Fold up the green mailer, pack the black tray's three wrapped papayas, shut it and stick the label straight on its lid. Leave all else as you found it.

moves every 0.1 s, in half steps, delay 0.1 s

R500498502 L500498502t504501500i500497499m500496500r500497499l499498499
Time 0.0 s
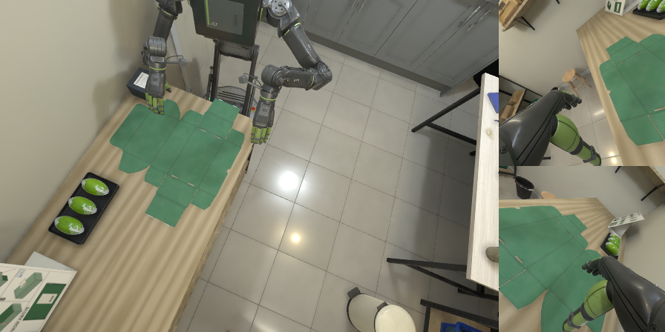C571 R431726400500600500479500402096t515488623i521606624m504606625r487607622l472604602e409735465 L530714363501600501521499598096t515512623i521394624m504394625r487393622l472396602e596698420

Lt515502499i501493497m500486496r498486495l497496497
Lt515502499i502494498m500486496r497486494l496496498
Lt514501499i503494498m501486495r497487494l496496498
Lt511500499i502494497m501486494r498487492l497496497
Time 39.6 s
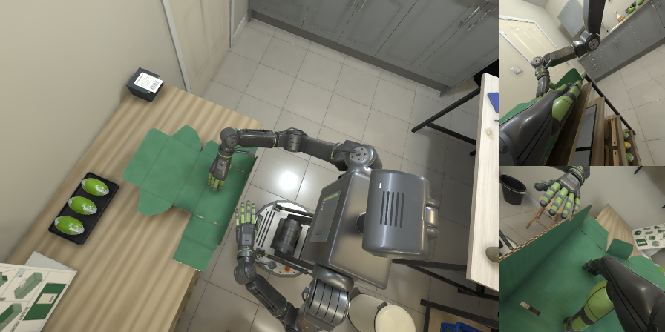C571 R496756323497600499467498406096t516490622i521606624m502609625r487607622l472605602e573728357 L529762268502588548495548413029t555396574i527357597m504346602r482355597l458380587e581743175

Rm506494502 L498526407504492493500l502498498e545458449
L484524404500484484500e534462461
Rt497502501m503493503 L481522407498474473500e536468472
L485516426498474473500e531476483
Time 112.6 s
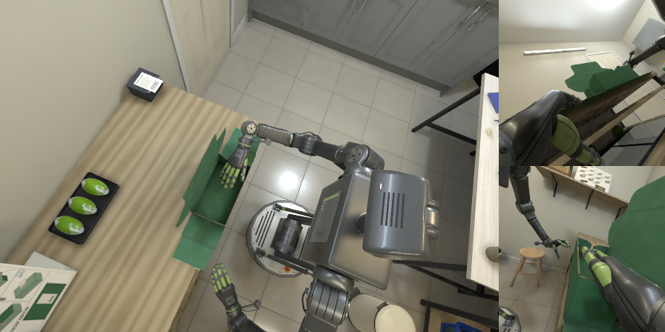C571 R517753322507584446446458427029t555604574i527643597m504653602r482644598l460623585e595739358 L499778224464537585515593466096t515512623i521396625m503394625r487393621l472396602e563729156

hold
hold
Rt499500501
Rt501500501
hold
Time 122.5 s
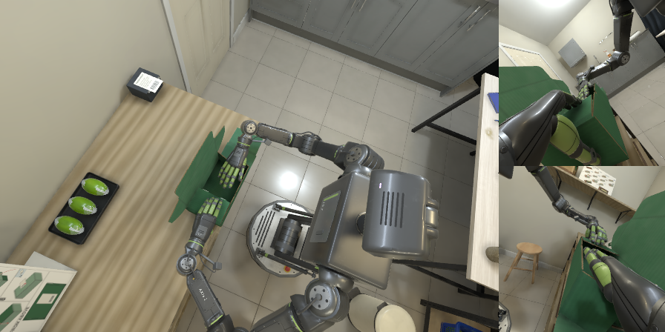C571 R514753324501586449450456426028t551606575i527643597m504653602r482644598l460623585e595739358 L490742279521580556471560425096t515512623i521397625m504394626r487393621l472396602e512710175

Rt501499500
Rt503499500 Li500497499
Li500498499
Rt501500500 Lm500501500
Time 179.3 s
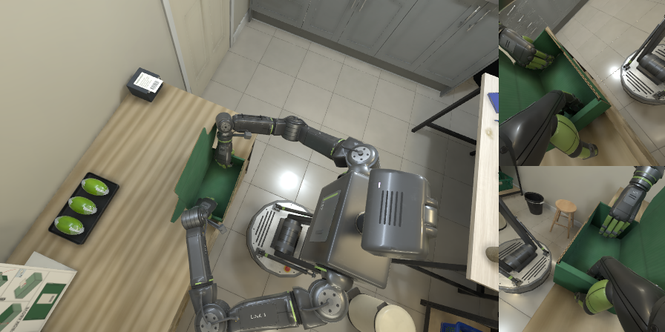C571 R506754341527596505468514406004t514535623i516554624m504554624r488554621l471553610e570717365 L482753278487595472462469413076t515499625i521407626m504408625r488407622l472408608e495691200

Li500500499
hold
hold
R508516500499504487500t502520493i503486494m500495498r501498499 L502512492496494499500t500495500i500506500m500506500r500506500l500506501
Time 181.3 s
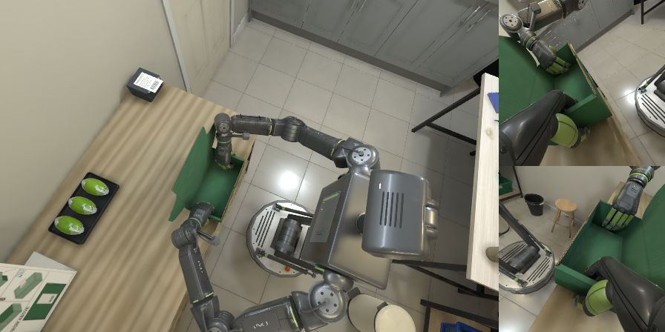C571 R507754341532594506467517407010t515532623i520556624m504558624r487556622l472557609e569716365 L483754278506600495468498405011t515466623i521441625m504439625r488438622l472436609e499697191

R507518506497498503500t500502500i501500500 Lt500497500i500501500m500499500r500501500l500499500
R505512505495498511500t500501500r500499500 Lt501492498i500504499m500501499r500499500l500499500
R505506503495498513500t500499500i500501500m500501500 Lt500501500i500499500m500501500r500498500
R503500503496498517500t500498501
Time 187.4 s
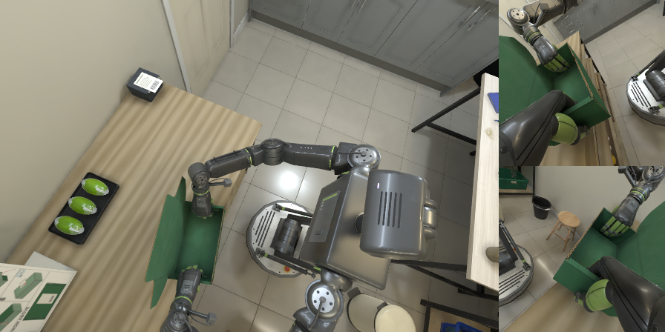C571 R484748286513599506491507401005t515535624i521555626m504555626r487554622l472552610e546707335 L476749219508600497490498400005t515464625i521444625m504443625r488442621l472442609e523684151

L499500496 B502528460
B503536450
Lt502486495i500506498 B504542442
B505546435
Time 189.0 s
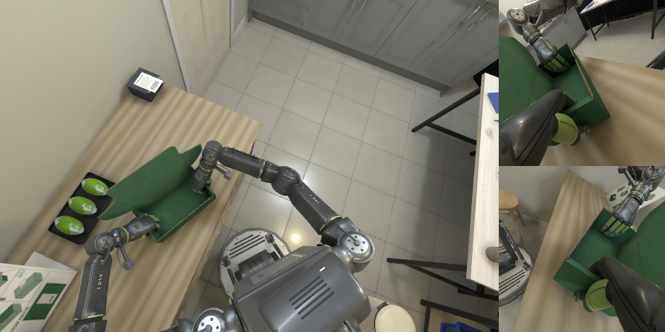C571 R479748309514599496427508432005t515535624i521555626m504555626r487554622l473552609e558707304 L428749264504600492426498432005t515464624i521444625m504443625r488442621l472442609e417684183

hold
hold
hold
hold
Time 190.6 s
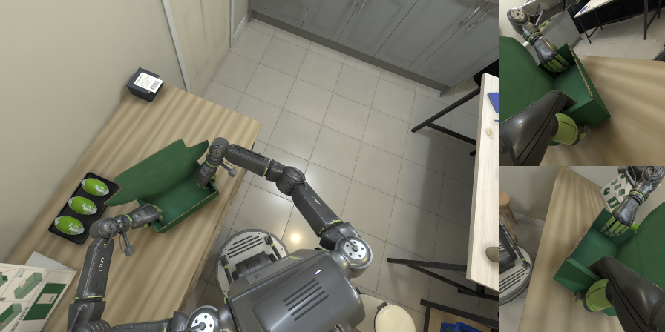C571 R482753314513599495423507437005t515536624i522556625m503555626r488554621l473552610e561708305 L429753272504600492423497437005t515464624i521444625m504443625r488442621l472442609e415687191

hold
R502500499 L502500499
hold
hold
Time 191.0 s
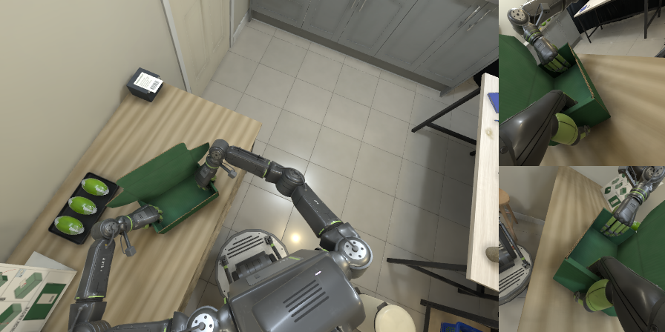C571 R482754313513599495423507437006t515535624i522556625m503556626r488554621l473552609e561708305 L429754271503600492423498437005t515464624i521444625m503443625r488442621l472442609e415688191

Rt500508498i500497499m500499500r500498499 L502500499500500500500t501493498i500503499m500502499r500501500l500501500
Rt499500500i500499500m500499500r500499500l500499500 Lt500501500i500501500m500501500r500500501l500500501
Rt500498500i500502500m500502500r500502500l500502500 Lt500502500i500498500m500498500r500498500l500498500
R504500501500500498500t500496500i500504500m500504500r500504500l500504500 Lt500504500i500496500m500495500r500496500l499495500
Rt500491499i500512500m500513499r500514501l500516500 Lt500509500i500488500m500489500r500489500l500491499
R502498499t500479499i499520499m500517499r500523500l499526500 Lt500520500i500482500m500481500r500483500l500480500
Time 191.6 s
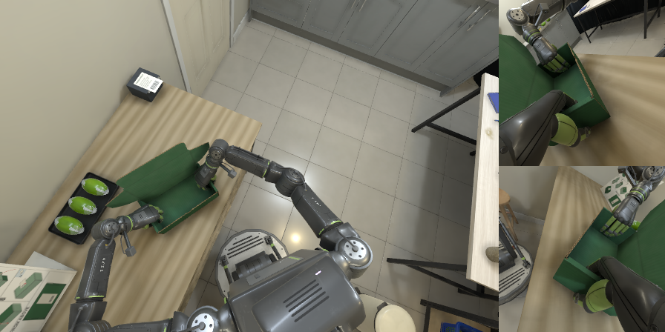C571 R482754314514599495423508437016t515530624i522561626m503561626r488560622l473558610e561708305 L429755271503600492423498437015t515469625i521439625m503438625r488437622l472437609e415688191

Rt500475500i499522500m500527499r500527500l500530500 Lt500529500i500469500m500477501r500470500l500474500
Rt500482500i499519500l499519500 Li500476500r500477500l500478499
Ri500511500m501512500r500510500l501508499 Lm501486500l501489498
Rm501505500r500504500l500503499 Ll501495498
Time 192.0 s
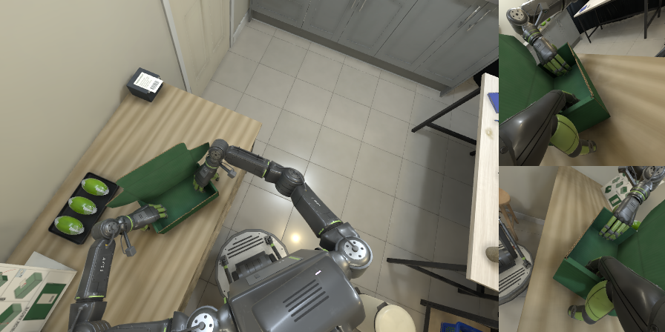C571 R482754313514599495423508437062t515508624i521584626m503586625r488585622l472587610e561708305 L429755271504600492423498437067t515496625i521410626m503416626r488410622l472410609e415688191

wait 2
Rl500501500 Lm500499500
hold
Rm500501501
hold
R502486499 L504486499
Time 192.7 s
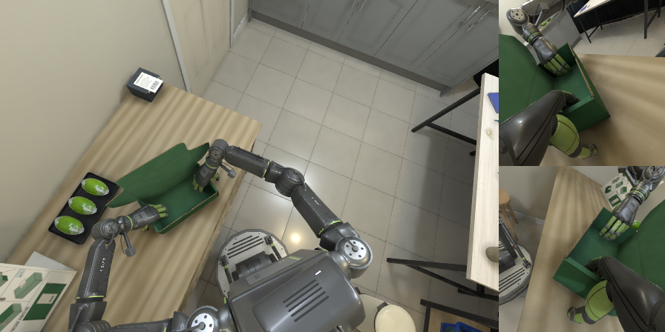C571 R482754313514599495423508437066t515506624i521587625m504588625r488588622l472590609e561708305 L429755271504600492423498437074t515498625i521409626m504409626r488408622l473410609e415688191

R504466499 L504466499
R504436499m500499500 L502434499
R504404499 L501402496
R507396498502496511500 L485394486498502501500
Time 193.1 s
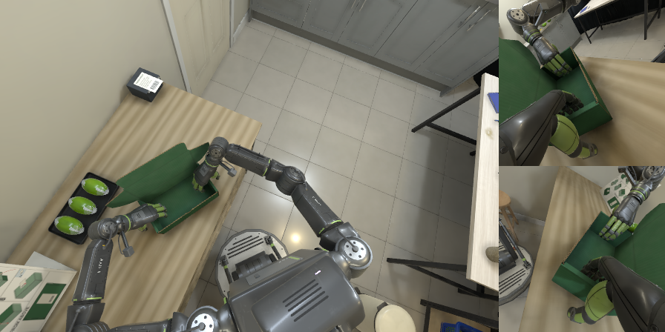C571 R482747313514599495423508437067t515506624i521587625m504588626r488588622l472590609e561706306 L429748272504600492423498437074t515498625i521409626m504409626r488408622l473410609e415686189

R511414498503488530500 L461412472491502504500
R524442502504484544500 L436452460486502505500
R540464504503488548500e584538512 L415498453486504507500
R553484503500502541500 L404528454488502507500
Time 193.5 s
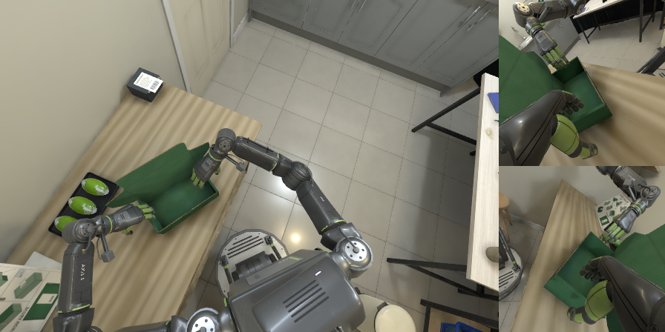C571 R484729313495600498428495431066t515506624i521587625m504588626r488588622l472590609e569704310 L421730266501599487422493438074t515498625i521409626m504409626r488408622l473410609e414681187

R563500503496522532500 L398540463491500510500
R561504502491536518500 L395538483497494512500
R551496502488544505500 L393528507507488512500
R541490502487546495500 L402512538520482513500
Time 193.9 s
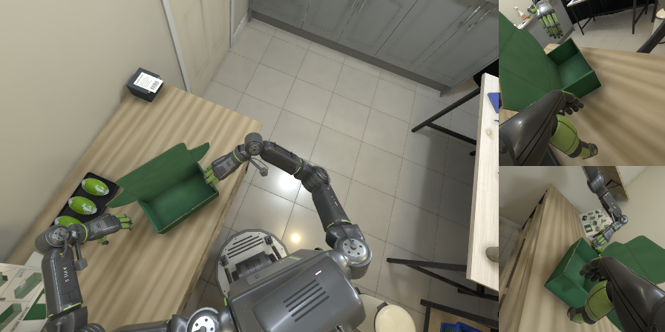C571 R495728314471596500422476441066t515506624i521587625m504588626r488588622l472590609e591715309 L398737259495598481423484438074t515498625i521409626m504409626r488408622l473410609e414682190

R536488503484546490500 L418496567529478515500
R537490501484544490500 L439484584536474515500
R538496497486540490500 L458478591539470516500
R530500495492528492500 L472476592544470515500
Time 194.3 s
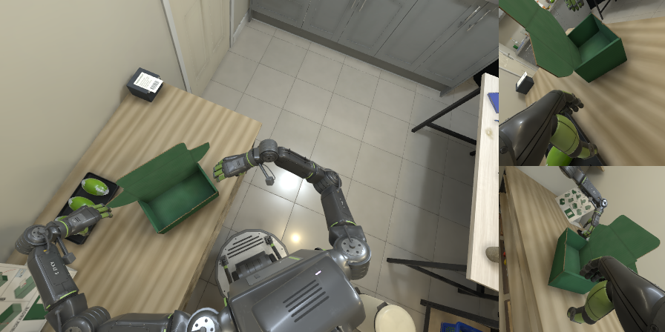C571 R504726315477597498405477477066t515506624i521587625m504588626r488588622l472590609e604717307 L378738274487599501438493422074t515498625i521409626m504409626r488408622l473410609e414685199

L479474594546470515500
L481480594542472512500e500510516
L485488597538476511500
R502498500 L491504580529482509500
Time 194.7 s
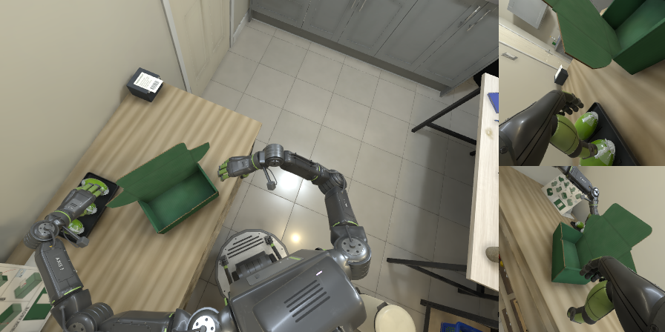C571 R507726314479598498403479486066t515506624i521587625m504588626r488588622l472590609e606717307 L373734292477594524453511412074t515498625i521409626m504409626r488408622l473410609e414687200

L499522545
L502522517506496501500
L503510503
hold
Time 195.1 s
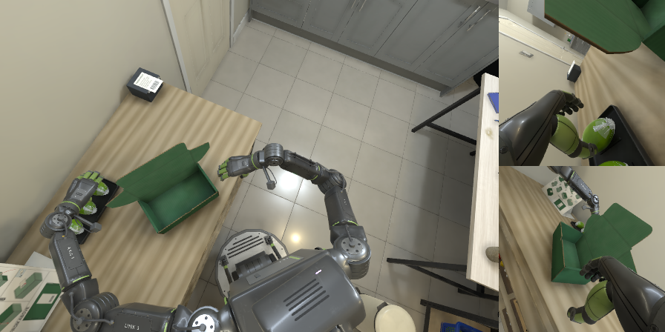C571 R507726315479598497403479486066t515506624i521587625m504588626r488588622l472590609e606717307 L371738304471590533460521410074t515498625i521409626m504409626r488408622l473410609e416691205

hold
L504496501
hold
hold
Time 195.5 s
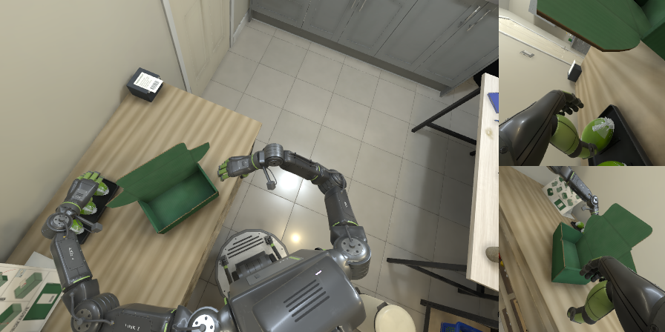C571 R507726314479598498403479486066t515506624i521587625m504588626r488588622l472590609e606717307 L371738303471589534460521411074t515498625i521409626m504409626r488408622l473410609e416691205

L504494501
hold
hold
L504496501
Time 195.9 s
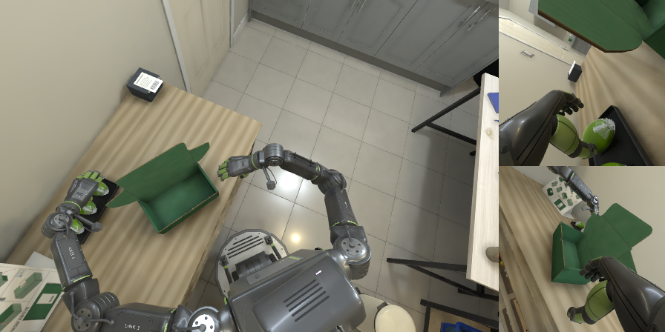C571 R507726315479598497403479486066t515506624i521587625m504588626r488588622l472590609e606717307 L371738304471589534460521411074t515498625i521409626m504409626r488408622l473410609e416691206

hold
L502500499
L489520503500496500500
L475542510500492500500
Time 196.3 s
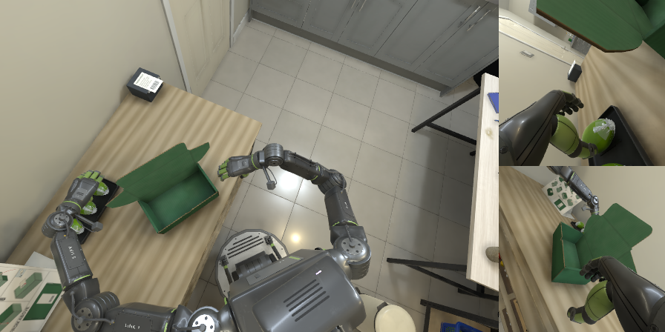C571 R507726314479598497403479486066t515506624i521587625m504588626r488588622l472590609e606717307 L371738304471589534461521410074t515498625i521409626m504409626r488408622l473410609e416691206

L471554516500492500500
L474552514500494500500
L483540512
L491528510
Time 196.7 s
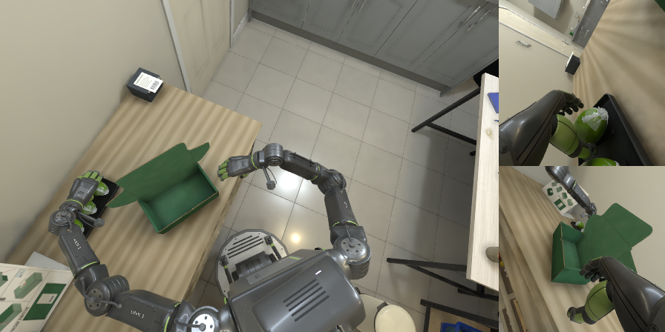C571 R507726315479598497403479486066t515506624i521587625m504588626r488588622l472590609e606717307 L365750307470590532465521409074t515498625i521409626m504409626r488408622l473410609e419696216

L499512504
hold
L503496497
L502498499
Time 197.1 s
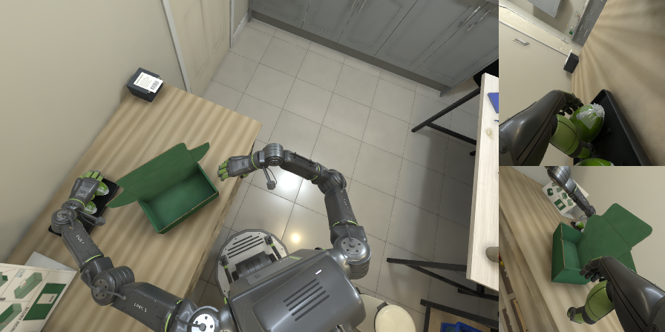C571 R507726315479598497403479486066t515506624i521587625m504588626r488588622l472590609e606717307 L364753308469590532465521409074t515498625i521409626m504409626r488408622l473410609e421698222

hold
hold
hold
hold
L503496495
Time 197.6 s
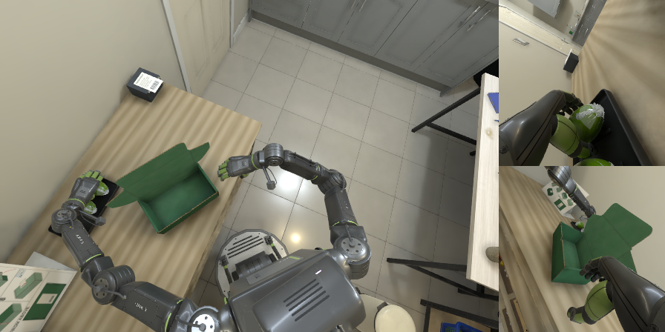C571 R507726315479598497403479486066t515506624i521587625m504588626r488588622l472590609e606717307 L364753309469590532465521409074t515498625i521409626m504409626r488408622l473410609e421698223

L503496495
hold
L505496497
hold
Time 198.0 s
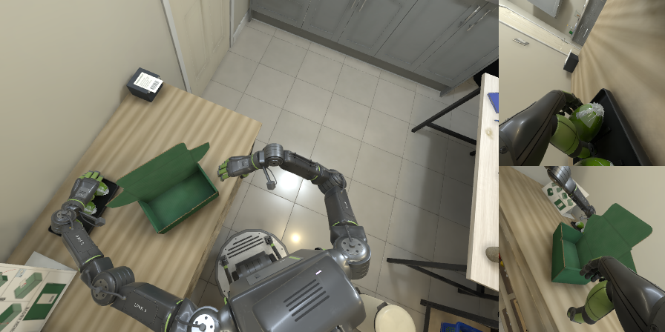C571 R507726314479598497403479486066t515506624i521587625m504588626r488588622l472590609e606717307 L363753308469590532465521409074t515498625i521409626m504409626r488408622l473410609e421698222

hold
hold
Lt500496500i500504500m500505500r500505500l499504500
Ll499504500
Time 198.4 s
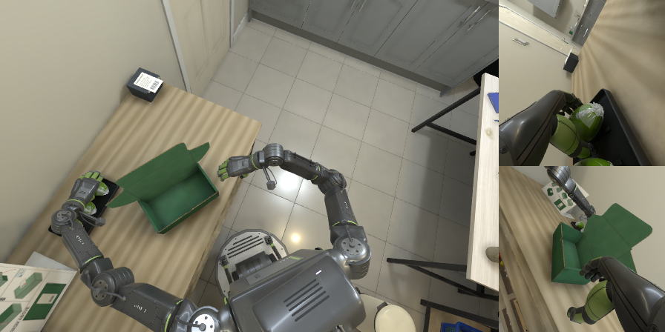C571 R507726314479598497403479486066t515506624i521587625m504588626r488588622l472590609e606717307 L364753308469590532465521409074t515498625i521409626m504409626r488408622l473410609e421698222

Lt500496500i500504500m500505500r500505500l499503500
Lt500496500i500504500m500505500r500505500l499499499
Li500505500m500505500r500505500l499497498
Lt500496500m500505500r500505500l499494498
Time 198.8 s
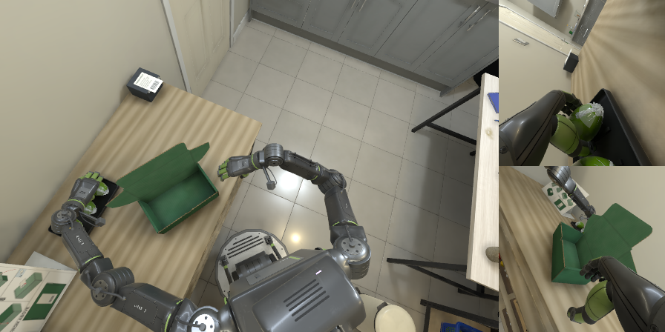C571 R507726314479598497403479486066t515506624i521587625m504588626r488588622l472590609e606717307 L364753308469590532465521409062t515493625i521415626m504416626r488415622l473418611e421698222

Lt500501500i500505500m500505500r500505500l499492498
Li500505500m500501500r500505500
Li500505500r500505500
Li500505500r500505500
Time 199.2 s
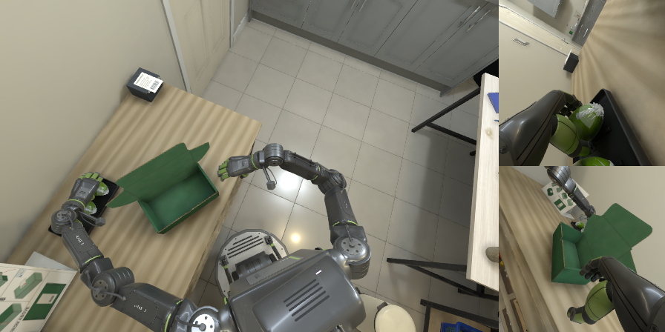C571 R507726315479598497403479486066t515506624i521587625m504588626r488588622l472590609e606717307 L364753308469590532465521409059t515494625i521420626m504419626r488421622l473411609e421698222

Lt500499500i500501500m500501500r499500500
Lt500493500i500502500m500502500r500501500
Lt500488499i500504499m500503499
Lt500486499i500506499m500504499
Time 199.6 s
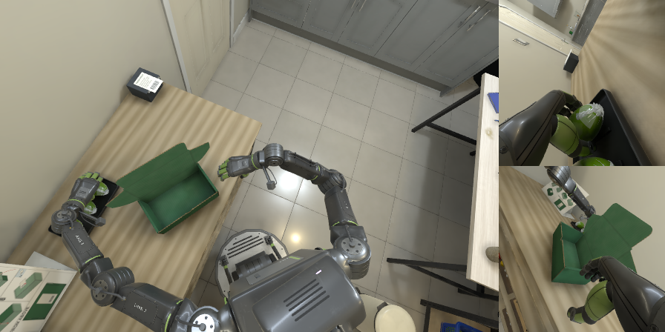C571 R507726314479598497403479486066t515506624i521587625m504588626r488588622l472590609e606717307 L364753308469590532465521409055t515492624i521422625m504420625r487422622l472410609e421698222

Lr500502499
L504494499t500486499i500509499m500506499r500503499
L504490499
L504482499
L504468499
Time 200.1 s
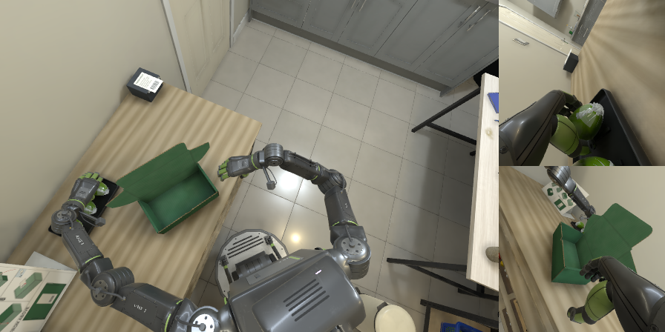C571 R507726315479598497403479486066t515506624i521587625m504588626r488588622l472590609e606717307 L364753308469590532465521409053t516491624i521423625m504422625r487424621l472410609e421697221

L505450497
L508426492
L514400485498502500500
L525386475494504499500
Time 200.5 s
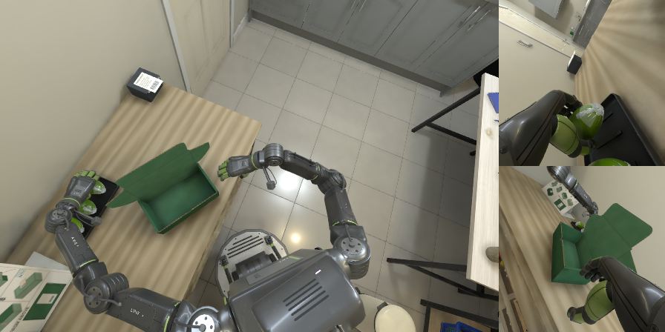C571 R507726315479598497403479486066t515506624i521587625m504588626r488588622l472590609e606717307 L364744308469590532465521409053t516491624i521424625m504422625r487424621l472410609e418694216

L538388462490504500500
L549396452486506499500
L554400447484508498500
L556402446482508498500
